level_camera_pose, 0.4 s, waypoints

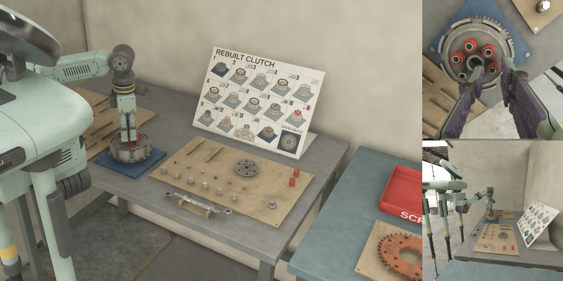R -239 747 1225, 0 100 0, 30 0 -95, 24. Base. Camera 856, 1 53 85, 100 -3 0
R440687556500600500530500405024 B500500500

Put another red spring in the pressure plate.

R476686549500600500517500401028
